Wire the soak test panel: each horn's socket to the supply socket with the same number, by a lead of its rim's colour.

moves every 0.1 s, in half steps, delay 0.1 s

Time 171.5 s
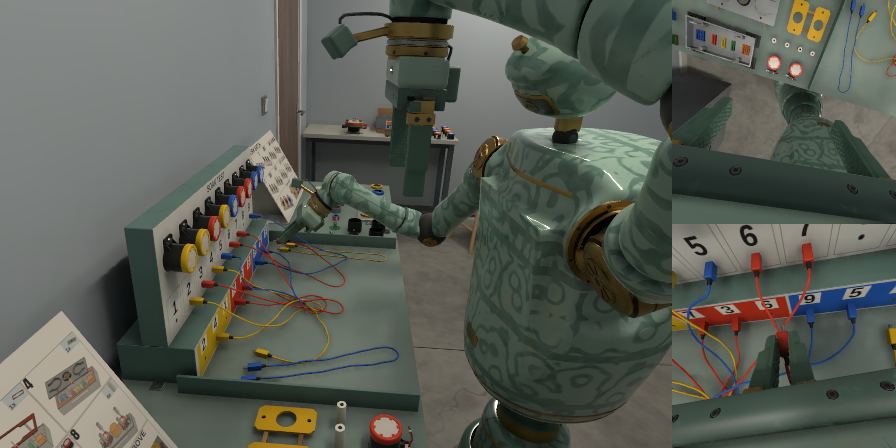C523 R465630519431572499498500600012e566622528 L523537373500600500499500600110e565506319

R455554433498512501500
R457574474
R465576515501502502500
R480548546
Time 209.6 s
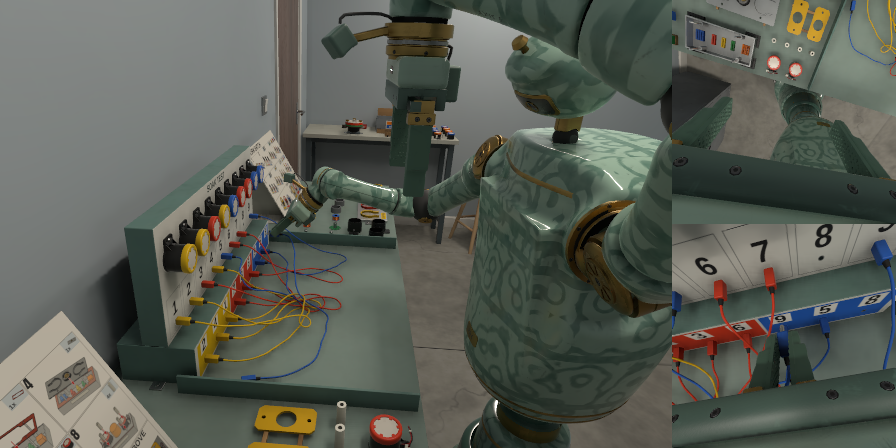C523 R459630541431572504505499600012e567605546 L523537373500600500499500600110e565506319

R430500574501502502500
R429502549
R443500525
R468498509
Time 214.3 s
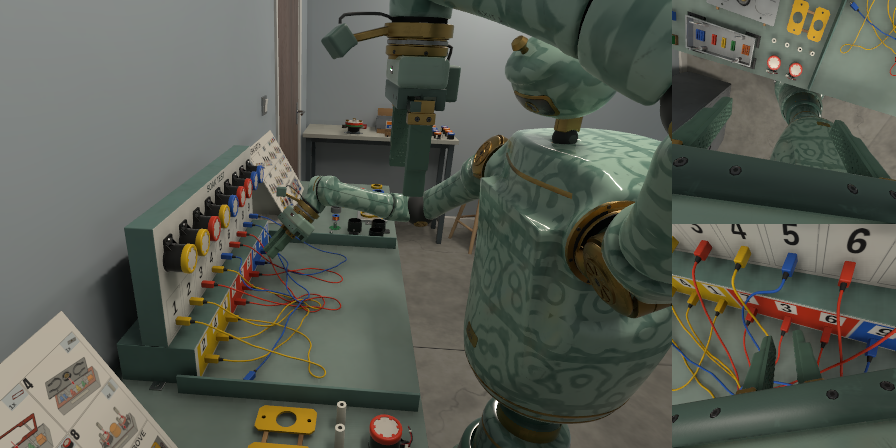C523 R462632495441571463447501585021e560610539 L523537373500600500499500600110e565506319

R511510378500462500500
R510510379500462500500
R511512381499462498500
R512512380499464498500
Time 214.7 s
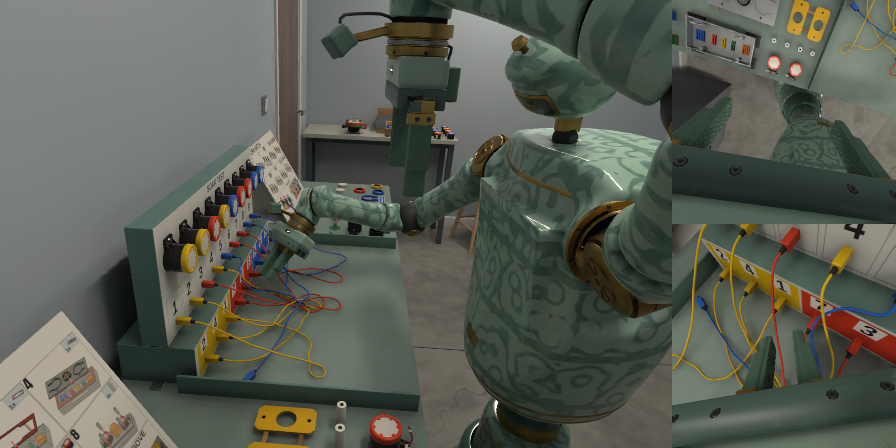C523 R464634473452572450428501570021e552612529 L523537373500600500499500600110e565506319

R512512383500466500500e462512437
R510514384500468500500
R511516381498470501500
R512516387500472500500
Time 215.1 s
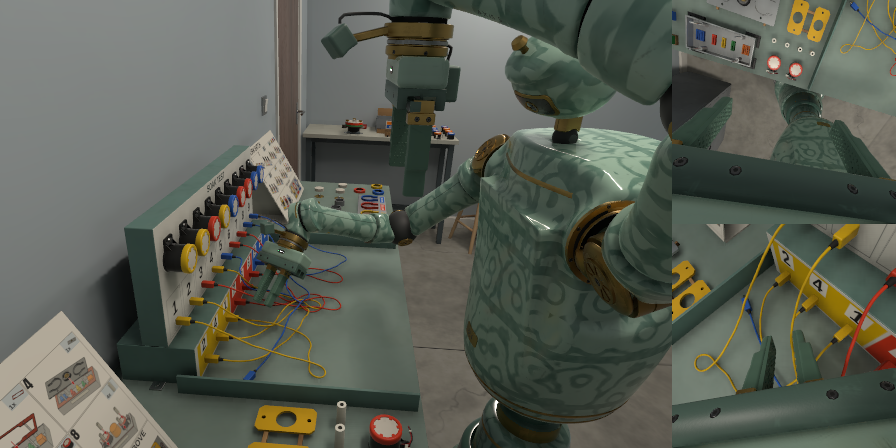C523 R466637445467571438412501548021e545614516 L523537373500600500499500600110e565506319

R509514407500476500500
R507510432500482500500
R504506463
hold
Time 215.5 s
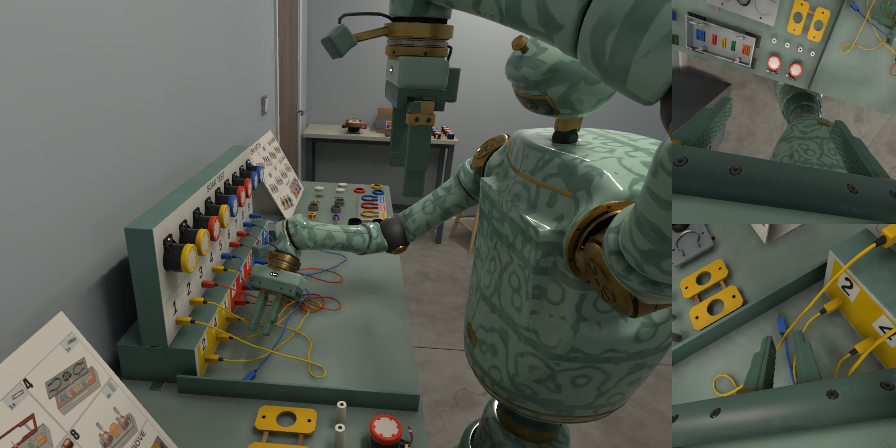C523 R468640430476571434407501536021e540614506 L523537372500600500499500600110e565506319

R501498502
hold
R500502504
R498512522500502500500
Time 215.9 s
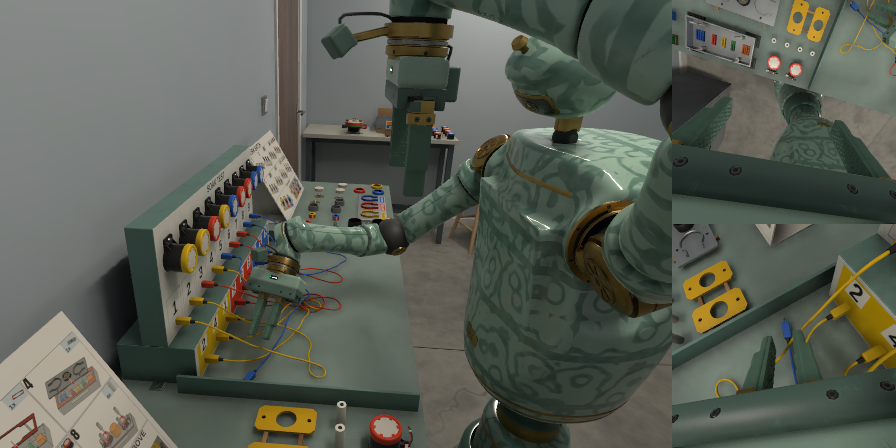C523 R468640430475571434407501536021e540614506 L523537373500600500499500600110e565506319

R498526538500504500500
R497542536500506500500
R497554523
R498548508
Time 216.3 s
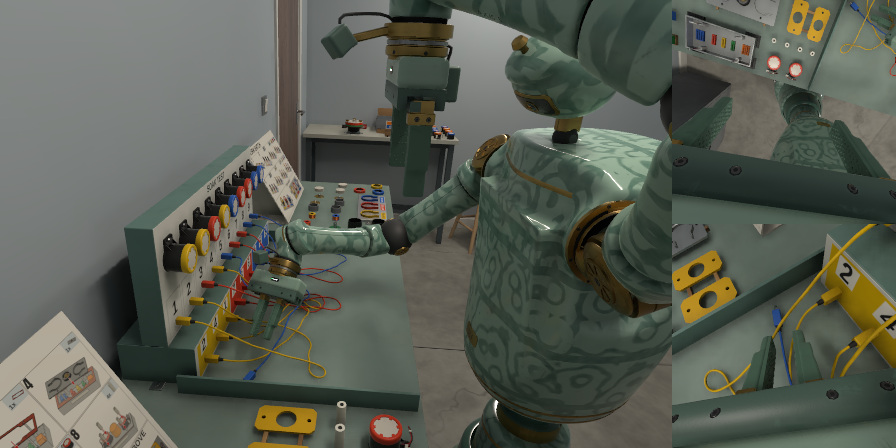C523 R467646436474571435408501539021e544616509 L523537373500600500499500600110e565506319

R500536496
R500518484
R500508472
R501502469
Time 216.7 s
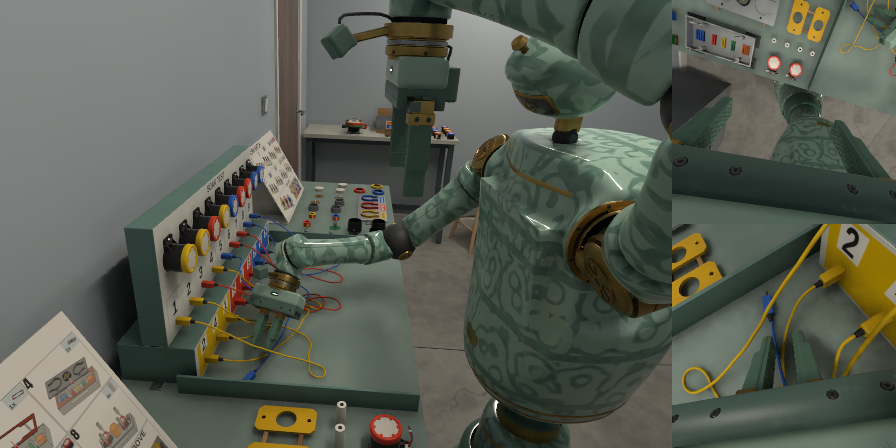C523 R467653434474571435408501539021e544618506 L523537373500600500499500600110e565506319

R498502469
R497504470
R495508471
R495510471
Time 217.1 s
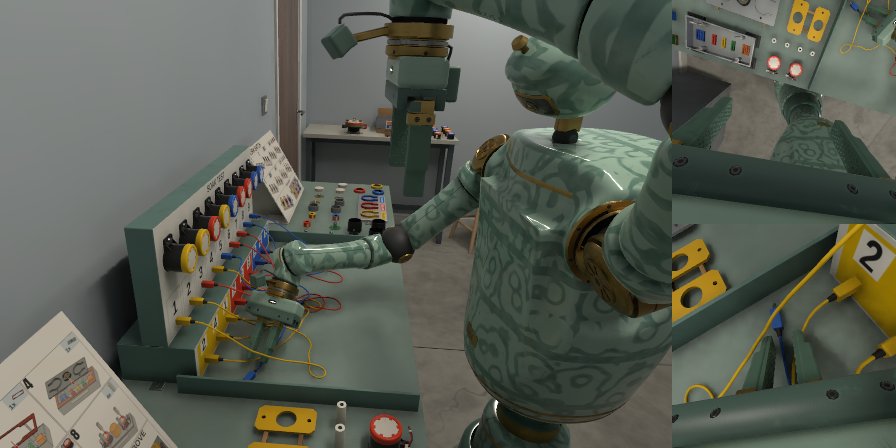C523 R466654427474571435408501539021e542618501 L523537373500600500499500600110e565506319

R493510472
R491510473
R492508477
R494504485
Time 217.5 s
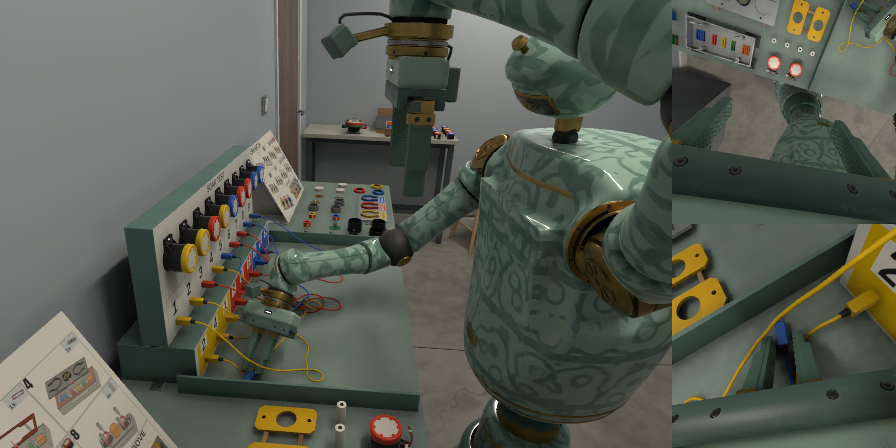C523 R465656422474571435408501539021e541617496 L523537373500600500499500600110e565506319

R499502494
hold
R502502499500500500479
hold
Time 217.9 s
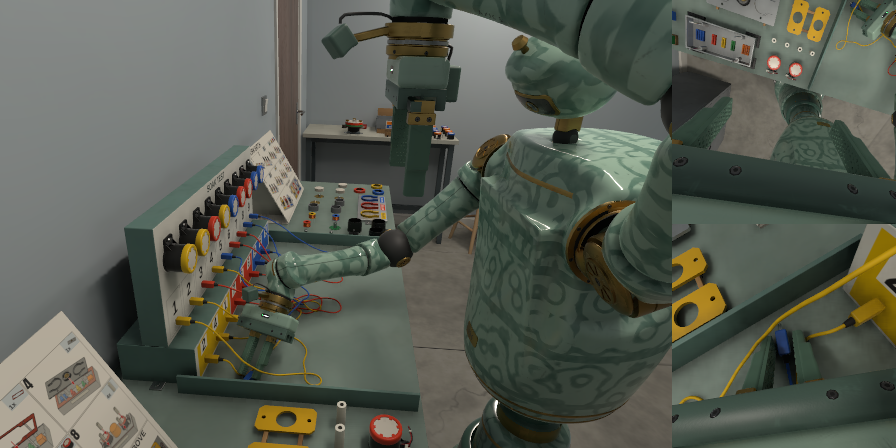C523 R465656421473571435408501539021e540617495 L523537373500600500499500600110e565506319

hold
hold
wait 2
R510492517
R517482534e517510530
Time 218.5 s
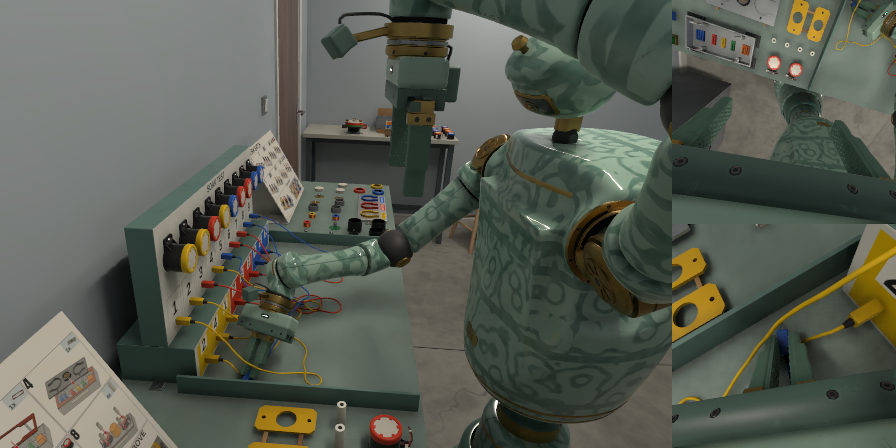C523 R465656422473572436408501539012e541617496 L523537372500600500499500600110e565506319

R522482547
R524484551
R523480553
R523468553
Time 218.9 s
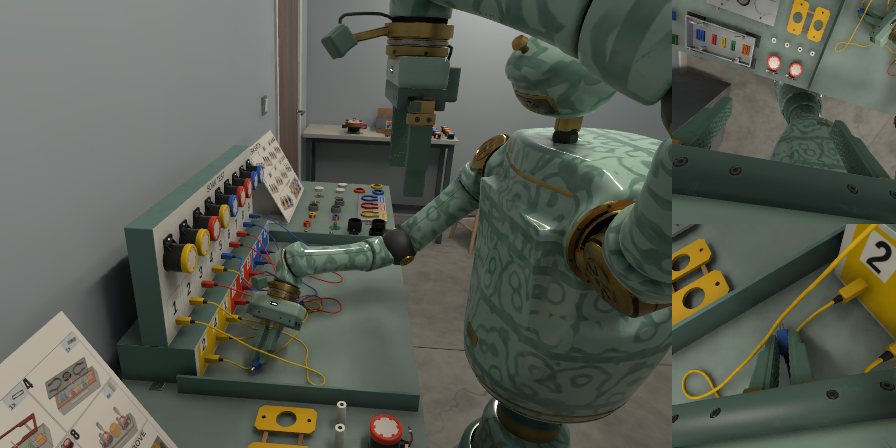C523 R469653431473571435408501539012e546619505 L523537373500600500499500600110e565506319

R524444555500506500500
R523422553500514500500
R519412549499524498500
R511416547499532498500
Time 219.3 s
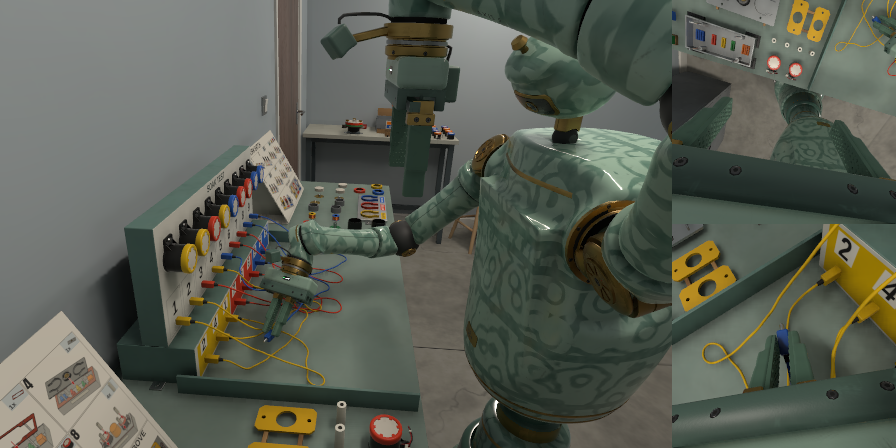C523 R473640442468572438411500546012e549617518 L523537373500600500499500600110e565506319

R501436566500536500500
R496458590500536500500e529490550
R494478607500534500500
R492492612500532500500
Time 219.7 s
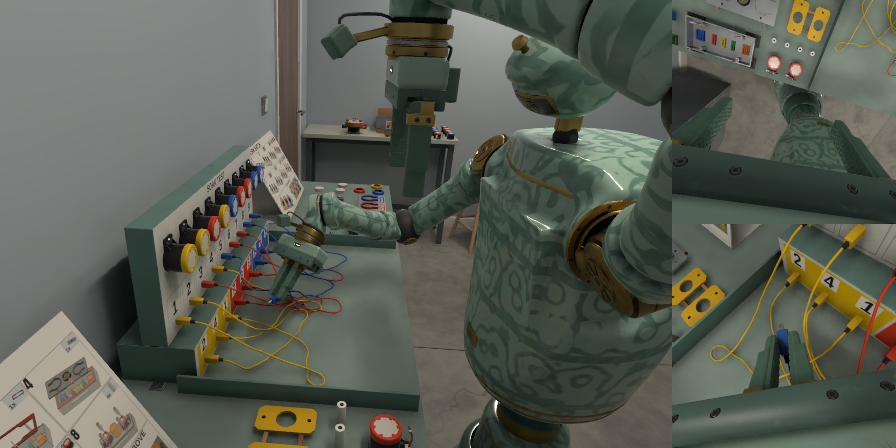C523 R473629458454572447425501566012e554614529 L523537372500600501499499600110e565506319

R492498615500530500500
R492500615500530500500
R492500615500530500500e544486544
R490500616500530500500e541486539
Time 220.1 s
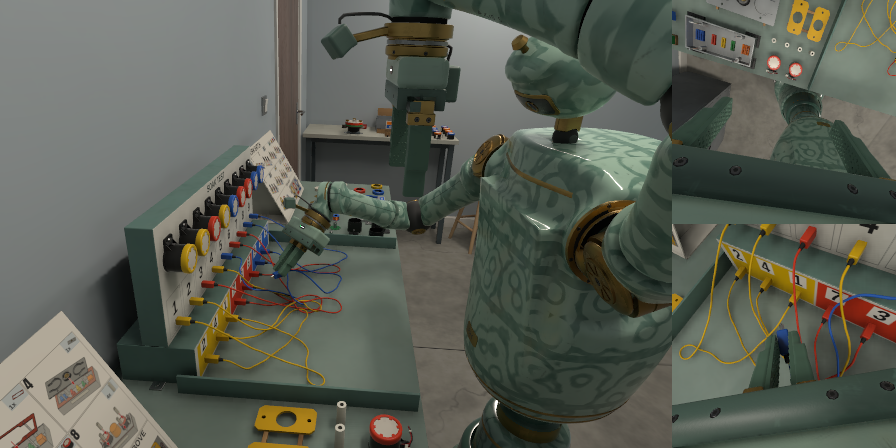C523 R471628482444572459442501581012e563610540 L523537373500600501499499600110e565506319

R492498615500528500500e537482537
R493498617502528499500e536480535
R493500614500530500500
R492500615501530502500
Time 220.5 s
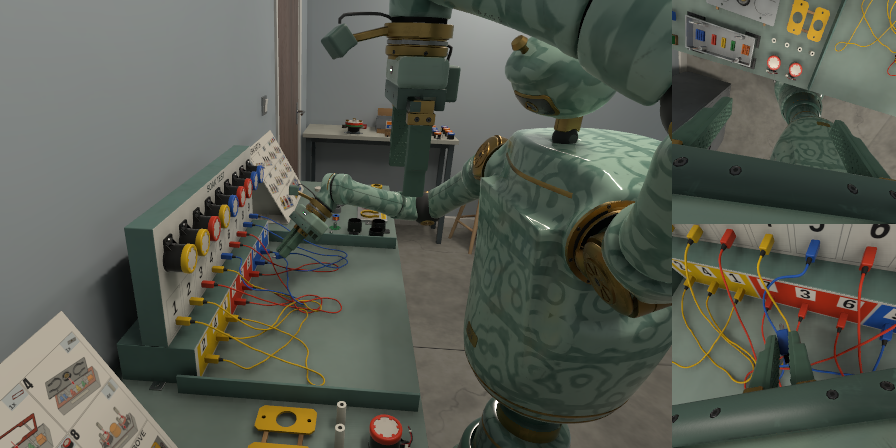C523 R469628506437572471460501592012e571607547 L523537373500600501499499600110e565506319

R492498615501530502500
R493498617502530499500
R495498618502530499500
R494500616500530500500e510488510
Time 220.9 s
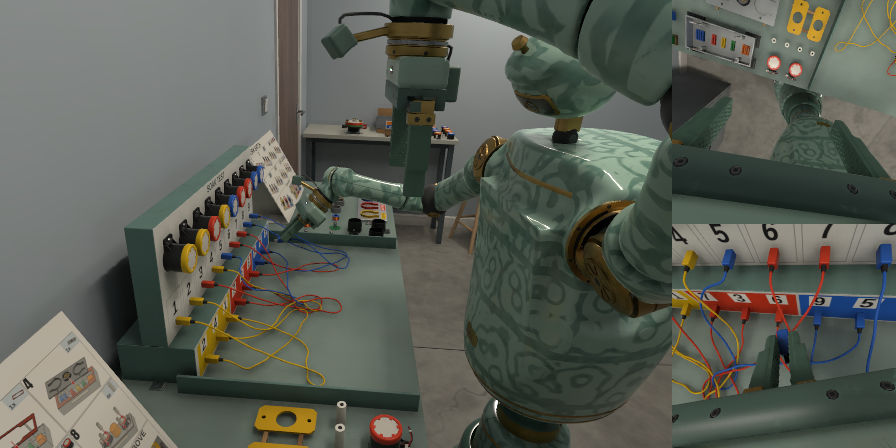C523 R468629531432572486480501598012e575602552 L523537373500600500499500600110e565506319

R492506615500530500500e505496504
R486516609500528500500
R475540590503522501500
R465566564503516501500
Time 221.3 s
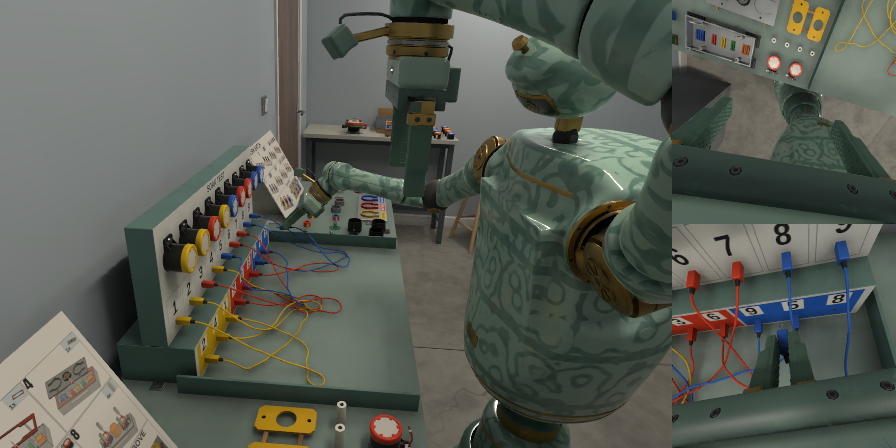C523 R465631554431572499500501600012e574602552 L523537373500600500499500600110e565506319

R462578547
R465570540
R479540544
R492510546
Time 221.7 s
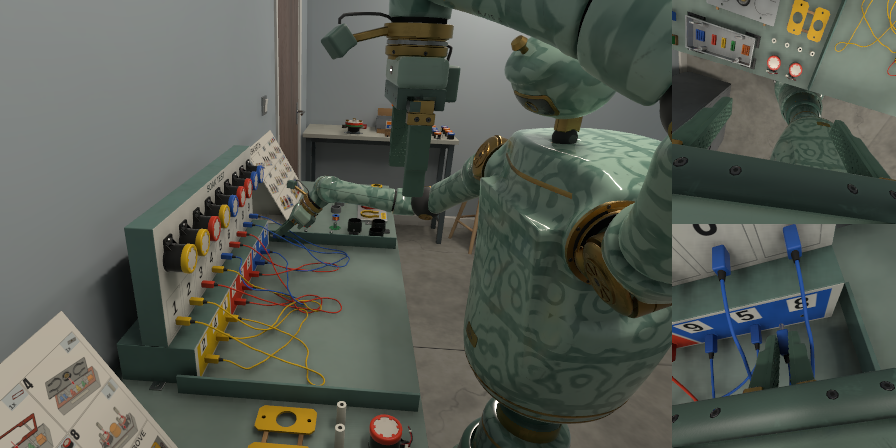C523 R458646564431572503505500600012e566605546 L523537373500600500499500600110e565506319

R499498531
hold
R500500500500502500500
hold
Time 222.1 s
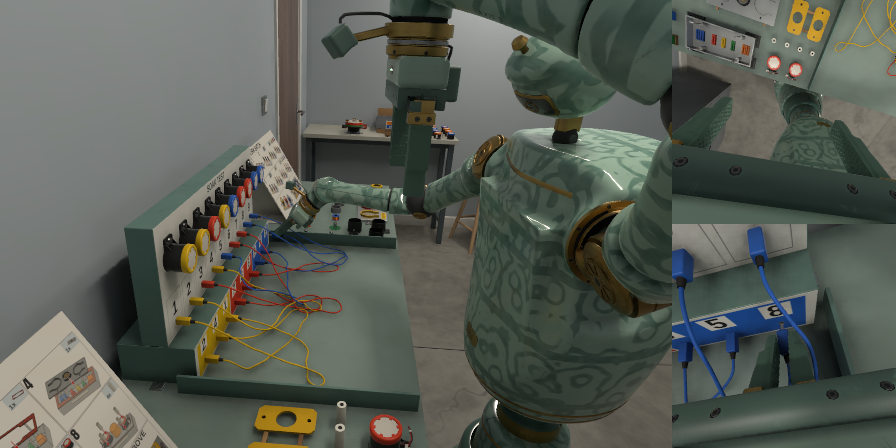C523 R458646570431572504505500600012e565604546 L523537373500600500499500600110e565506319

hold
R498512497
R495524496501498502500
R494526497
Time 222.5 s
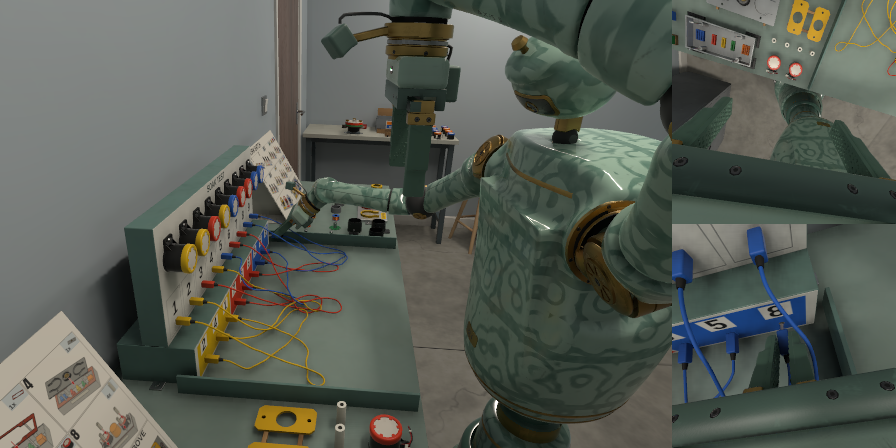C523 R457649569431572504505500600012e564605545 L523537373500600500499500600110e565506319

R496520500
R494512501
R491506500
R488502500
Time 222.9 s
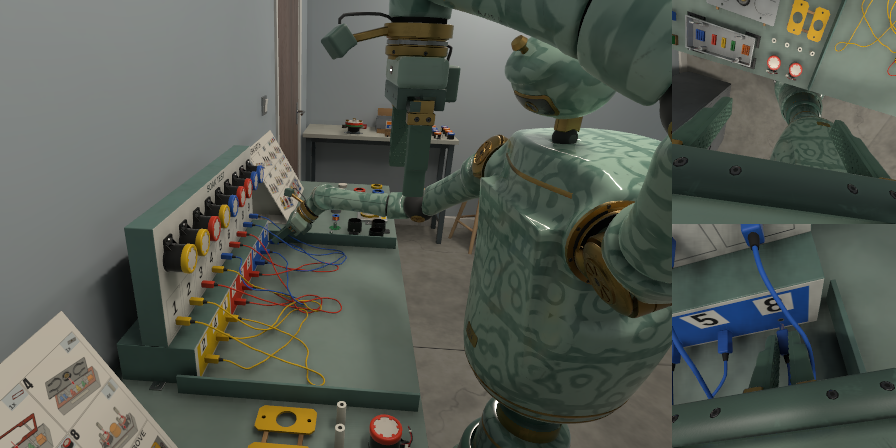C523 R456652569430572504505500600012e562606544 L523537373500600500499500600110e565506319

R487498501
R483498503
R478498501498502501500
R476498502
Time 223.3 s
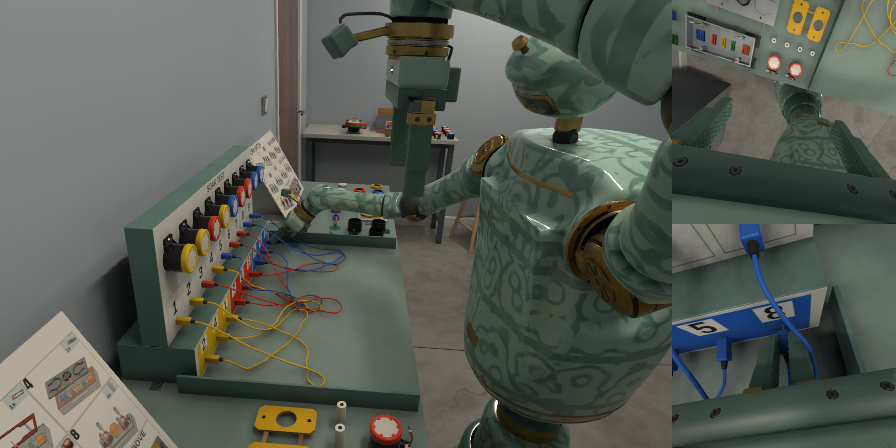C523 R454652569431572503505500600012e558605542 L523537373500600500499500600110e565506319

R476498502
R480498502
R483498503
R492498502
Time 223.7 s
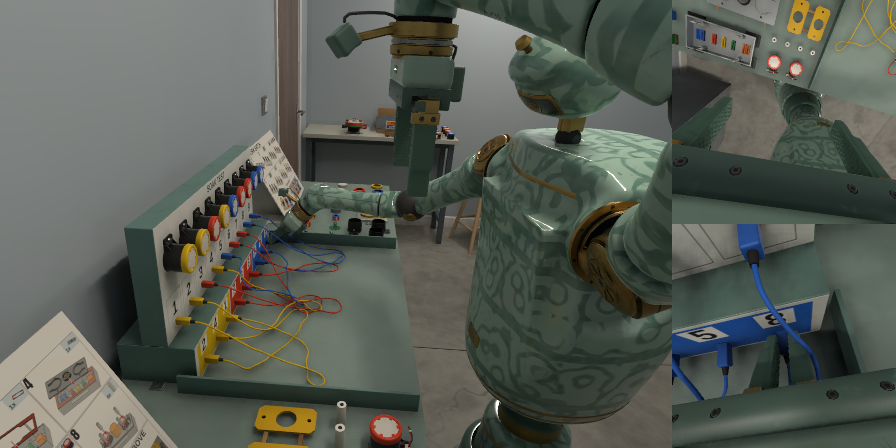C523 R453652569432573503505501600012e556604541 L524537372500600501499499600110e565506319

R501498502
hold
R500498500
hold
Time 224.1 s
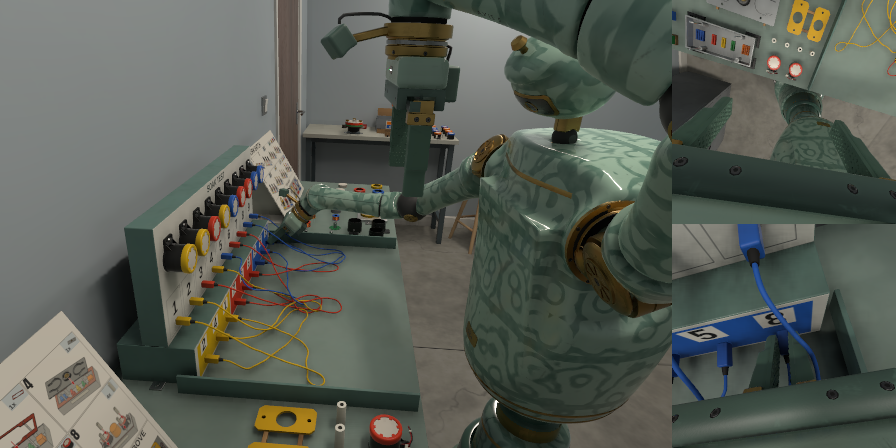C523 R453652569431572504506500600012e558605542 L523537373500600500499500600110e565506319

hold
R500498500
R502498499
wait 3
R503498498500500500510
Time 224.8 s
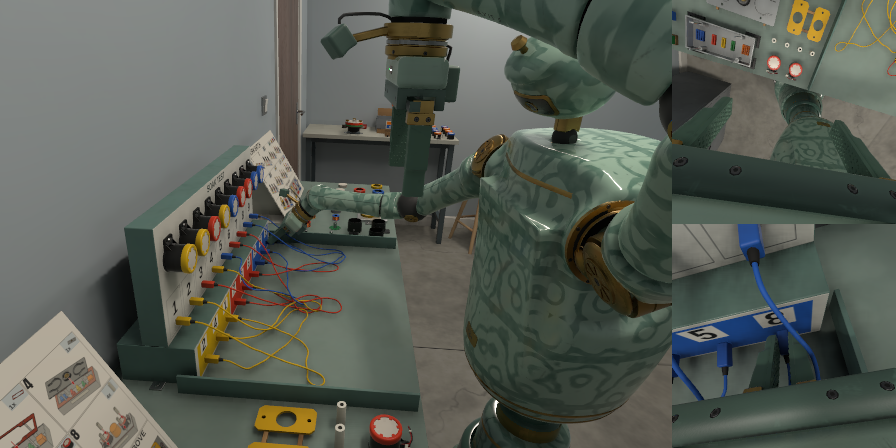C523 R453652569430572504506500600013e558605542 L523537373500600500499500600110e565506319

R504498500500500500509
R503498501
hold
R508488498
